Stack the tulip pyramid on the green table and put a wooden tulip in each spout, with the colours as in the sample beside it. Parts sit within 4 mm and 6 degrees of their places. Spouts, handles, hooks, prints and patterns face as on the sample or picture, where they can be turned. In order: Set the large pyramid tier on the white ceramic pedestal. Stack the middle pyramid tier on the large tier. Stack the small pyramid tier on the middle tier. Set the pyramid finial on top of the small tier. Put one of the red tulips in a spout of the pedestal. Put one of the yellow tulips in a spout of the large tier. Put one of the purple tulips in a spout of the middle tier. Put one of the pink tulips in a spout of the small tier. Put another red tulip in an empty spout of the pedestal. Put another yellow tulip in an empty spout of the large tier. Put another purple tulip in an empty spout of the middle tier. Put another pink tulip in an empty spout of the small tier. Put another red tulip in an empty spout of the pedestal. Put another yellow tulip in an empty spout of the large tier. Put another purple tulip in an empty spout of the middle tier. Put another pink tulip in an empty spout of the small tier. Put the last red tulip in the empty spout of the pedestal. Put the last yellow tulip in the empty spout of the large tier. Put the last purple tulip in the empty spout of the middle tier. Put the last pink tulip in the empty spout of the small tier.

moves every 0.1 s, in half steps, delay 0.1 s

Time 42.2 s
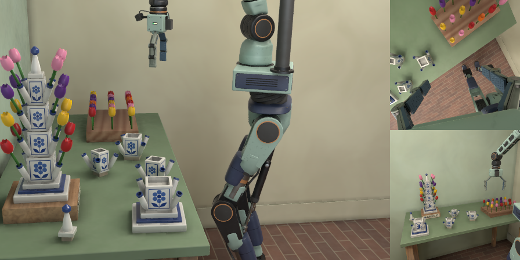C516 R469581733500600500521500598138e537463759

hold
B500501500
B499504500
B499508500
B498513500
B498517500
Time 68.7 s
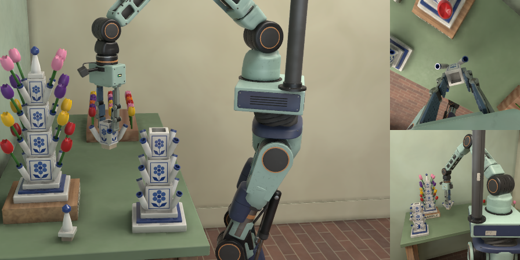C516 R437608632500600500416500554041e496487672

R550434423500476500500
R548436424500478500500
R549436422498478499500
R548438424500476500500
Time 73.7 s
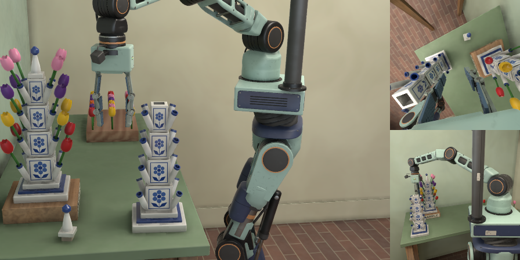C516 R448590569500600501400500504058e499509639

R492564509
R495540507
R497520505
hold
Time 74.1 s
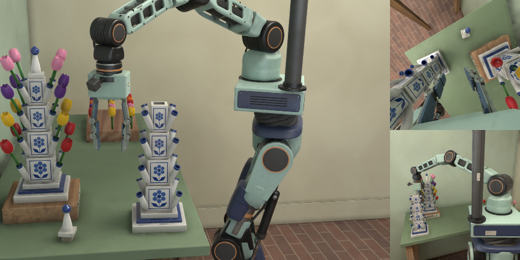C516 R446605571500600500400500507058e496513639

hold
hold
hold
B502505500
B503510500
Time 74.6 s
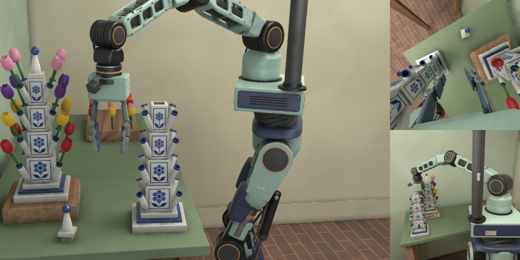C516 R445606571500600500400499507058e496514639

B505516500
B507520500
B508525500
B509529500
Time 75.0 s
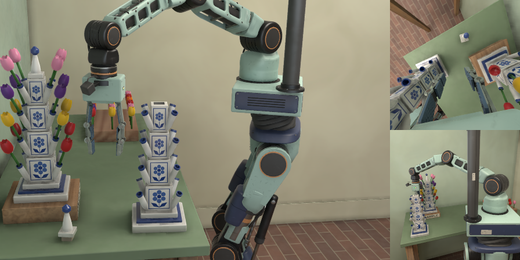C516 R442606565499600500400499507058e493513634

B510531500
B511534500
B511535500
B512536500
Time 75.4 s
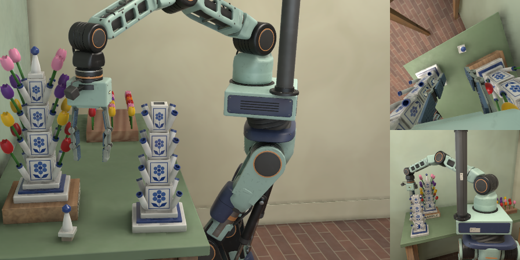C516 R435606553500600500400500507058e486513621

B512536499
B511536499
B510534500
B510531500
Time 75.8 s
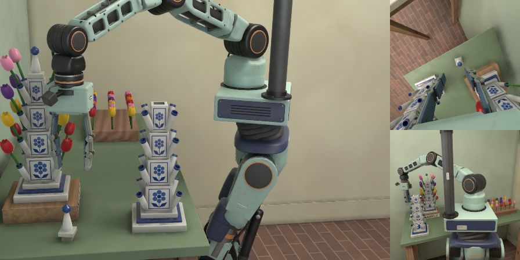C516 R426606539500600500400500507058e477514607

B510528500
B508525500
B506520500
B505515500
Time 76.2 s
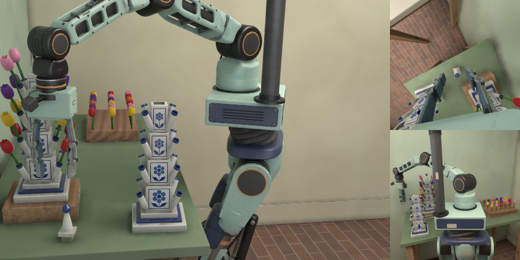C516 R420606527500600500400500507058e471514595

B504511500
hold
hold
hold
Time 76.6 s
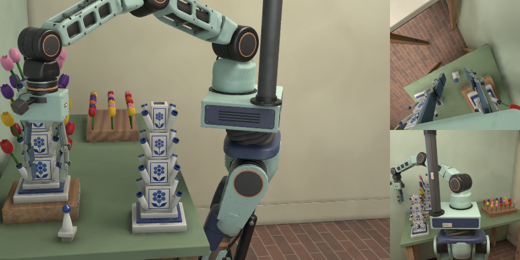C516 R417606522500600500400500507058e468514591

hold
hold
hold
R501502503
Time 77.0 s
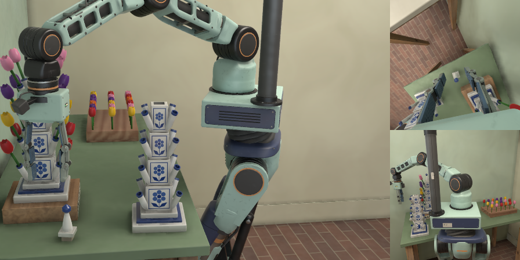C516 R417606523500600500400500507058e468514591

R504510515
R508520530
R513534552
R517548567
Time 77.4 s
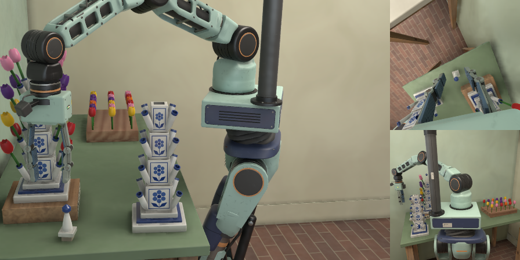C516 R418608526500600500400499507058e468511593

R516560565
R514564551
R508556530
R503540514
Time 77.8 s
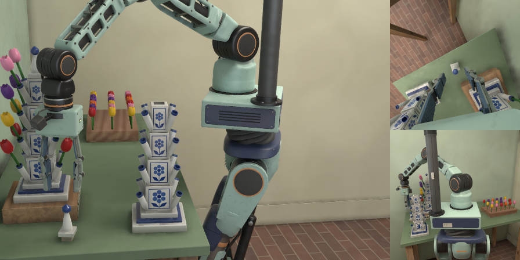C516 R422621539499600500400499507058e466505600

R501520503
R500506500
hold
hold
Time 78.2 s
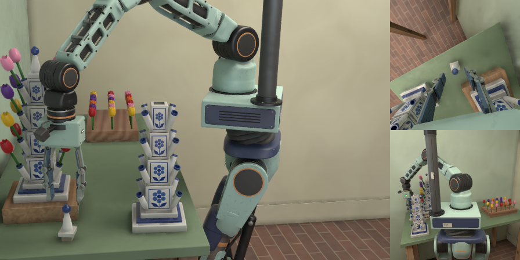C516 R422626541500600500400500507058e465507600

R501516503
R501536506
R502558504
R500568500
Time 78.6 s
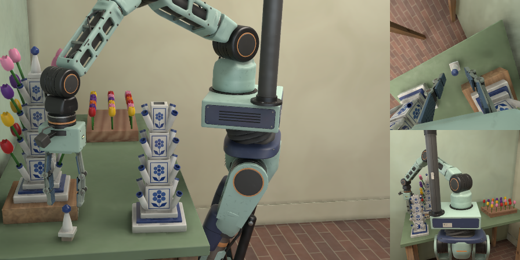C516 R422630542500600500400500507058e464509599

R500570500
R500564500
R500548500
R498532499
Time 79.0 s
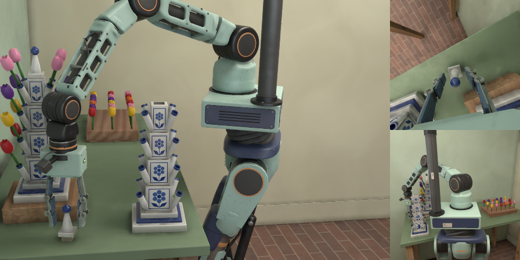C516 R422644542500600500400500507058e462518596

R499516502
hold
R502500501
R500500500498500499460
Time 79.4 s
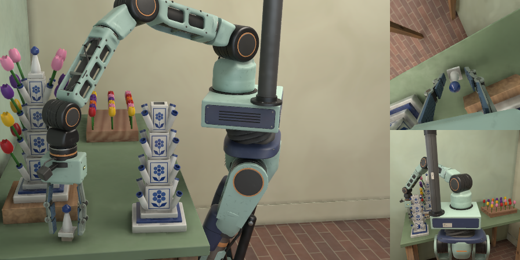C516 R422649542500600500400500507058e461521595

R500500500498500499460
R500500500500500500460
R501500498500500500460
R500500500500500500490
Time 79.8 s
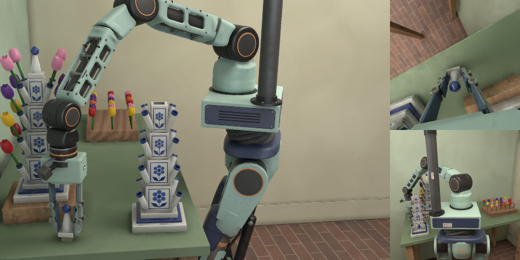C516 R422649542500600500400500507037e461521596

R500500500500500500490
R499500502500500500490
hold
R500500500
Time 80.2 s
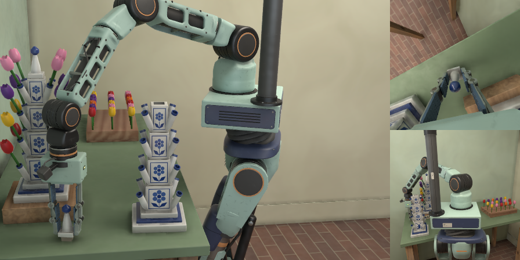C516 R422649542500600500400500507037e461521596

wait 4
R501502498
hold
hold
hold
Re495504504
Re485510514
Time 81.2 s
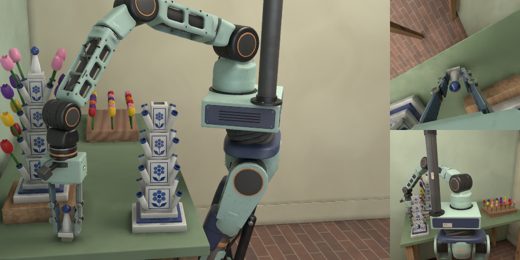C516 R422649542500600500400500507036e461521596

Re479514524
Re476516527
R500496500e480510525
R500480500e489496519
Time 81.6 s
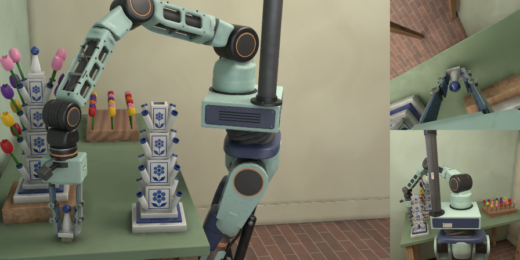C516 R422649541500600500400500507036e457523600

R502456501e503472514
R505428503
R513410509500498500500
R523404516
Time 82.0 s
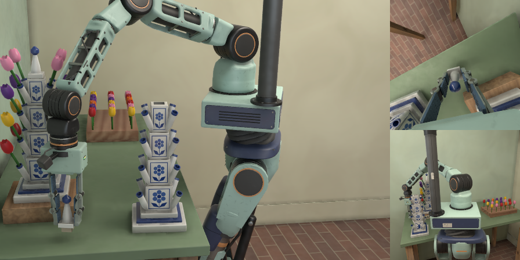C516 R423640542500600499400500507036e457518604

R531406522501498498500
R536404525501496498500
R540404527501496498500
R542408527501496498500
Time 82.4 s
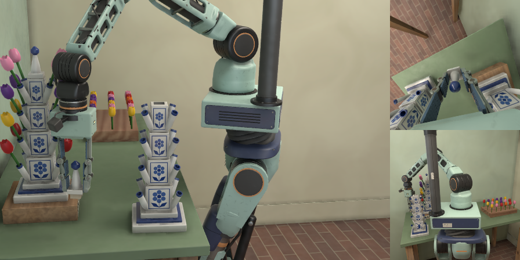C516 R429619546499600499400500505036e463500611

R544410528501494498500
R544410528501494498500
R546408529501496498500
R547412530501496498500
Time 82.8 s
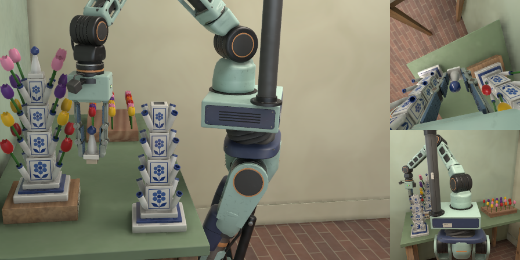C516 R439599552499600499400499501036e473484620

R548412528501494498500
R551414528
R554418527501496498500
R561420527501494498500
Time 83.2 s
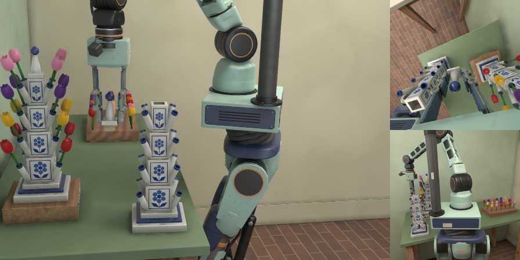C516 R448582558499600499400499498036e487472629

R571426527501494498500
R578436524501496498500
R579452523501496498500
R574478519501494498500
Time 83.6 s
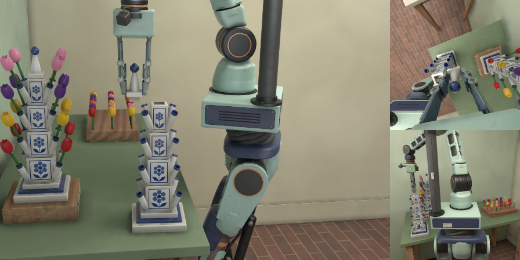C516 R464564565499600499400499494036e506462636

R560502515
R536520508501498498500
R513524502
hold
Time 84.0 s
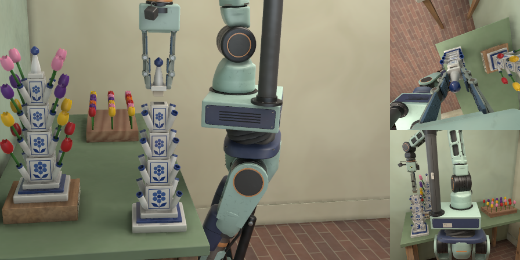C516 R477563568499600500400499491036e519460638

R500502500
hold
hold
R499508502
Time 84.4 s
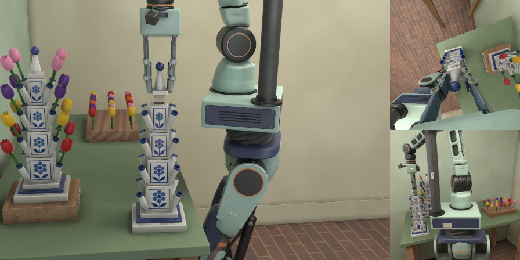C516 R477565568500600500400500491036e518460637

R499518502497498501500
R500518500
R500516500500500500500
R498518499
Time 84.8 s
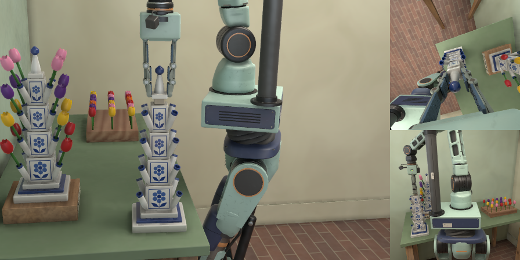C516 R477568568500600499400500490036e518460637

R498520499
R500512500
hold
hold
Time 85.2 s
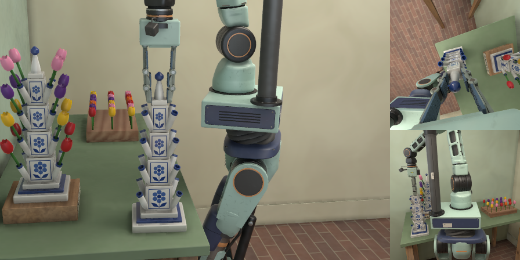C516 R477571568500600499400500490036e514460637

hold
R500502500500500500521
hold
hold
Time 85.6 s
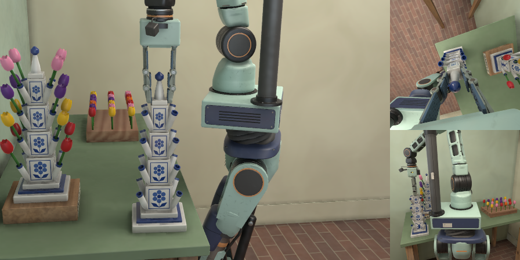C516 R477572568500600499400500490042e514460637

hold
hold
hold
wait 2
R500480500
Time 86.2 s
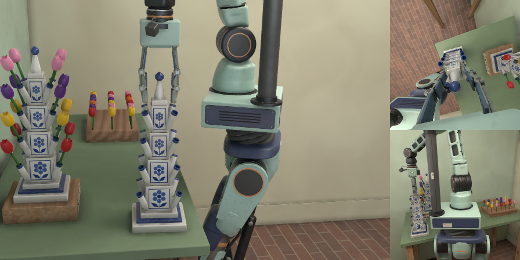C516 R477572568500600499400500490058e514460637

R500464500
R500474500e509496508
R500492500e492500509
Re488502506
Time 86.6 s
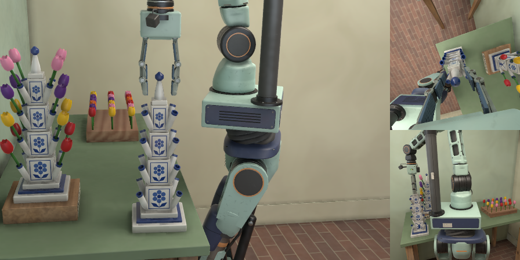C516 R477567568500600499400500491058e517460638

R498488503501500498484
R498460511
R488454528502502497500
R474476552505506496500
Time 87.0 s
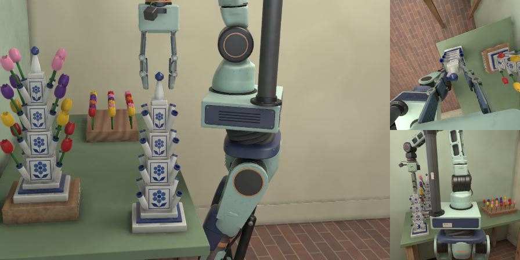C516 R476561570501600499400500491044e519459639

R457504573506510495500
R448522586506512495500
R445528591505512496500
R448530590504512498500
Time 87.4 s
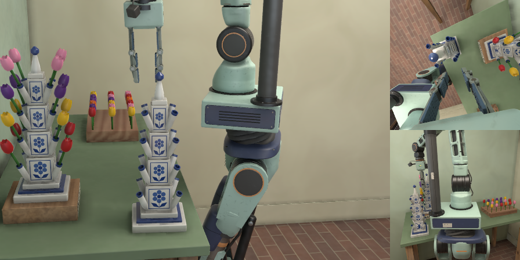C516 R467563586505600503400505498042e522459640

R452530595503512499500
R455528598502512501500
R458526597501512503500
R458528600501512503500
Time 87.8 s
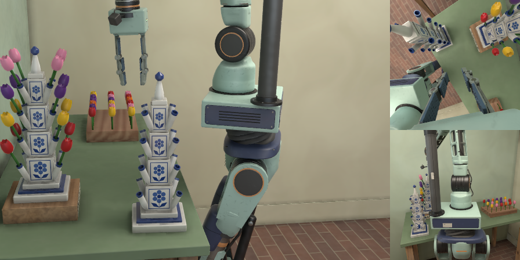C516 R456569607506600503400506508042e521459642

R461526599502510501500
R461526599503512502500
R460526601502512504500e474504531
R461524602501512503500
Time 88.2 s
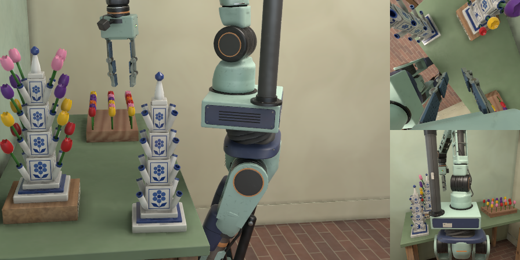C516 R447575629505600503401505517042e517459646

R463524600501512503500
R463524596501512503500
R461524599501512503500
R461524599502512501500
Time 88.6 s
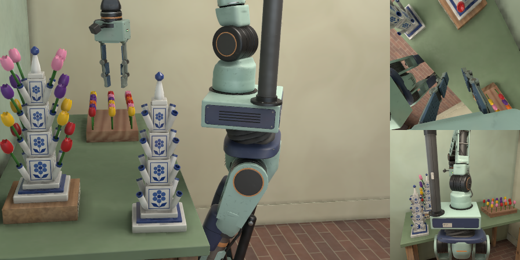C516 R439580651504600502403504525042e510461655

R463526600502512501500
R464526599501512503500
R463526600502512504500
R461524599502510504500
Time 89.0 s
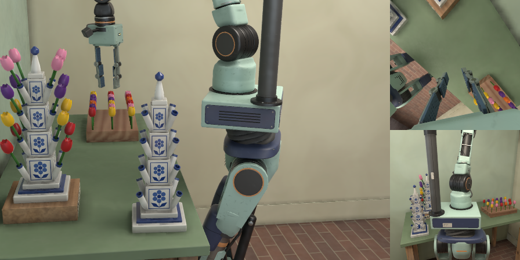C516 R431586673504600501406503534042e501466665

R461526599501512503500
R463526600501512503500
R463526600501512503500
R461526602501512503500
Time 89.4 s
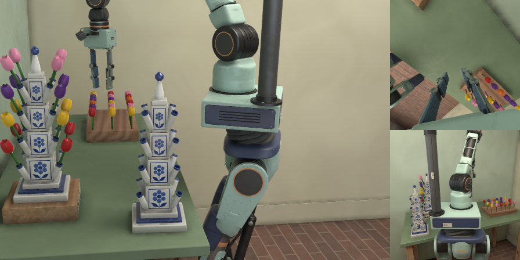C516 R423592695503600501409502542042e494473677

R462528598501512503500
R461530599501512503500
R463532596501512503500
R463538596501512503500
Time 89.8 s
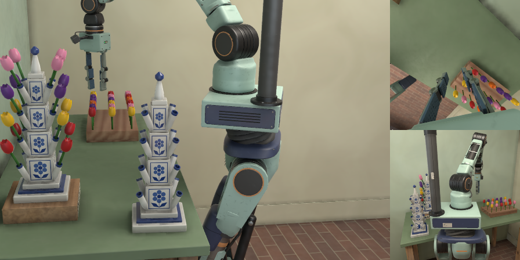C516 R415597714502600500413502549042e486483689

R466546588501512503500
R471558574501510503500
R478558553502508501500
R488548528
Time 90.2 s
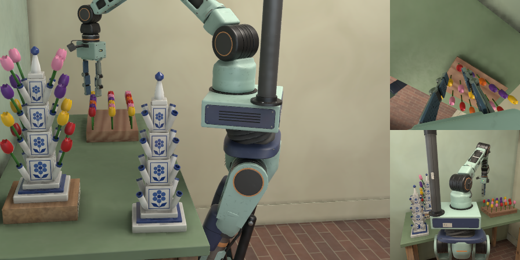C516 R408607733501600499418501557042e478499699

R494532508
hold
R498502499
hold
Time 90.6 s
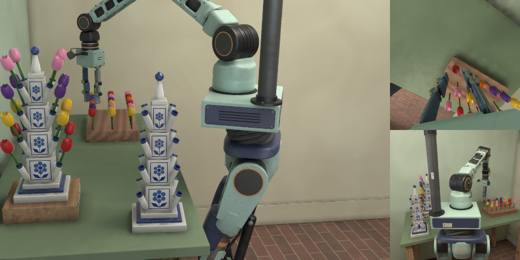C516 R407615737501600500419501558042e475505701

hold
R498514499
R496532499
R496548499
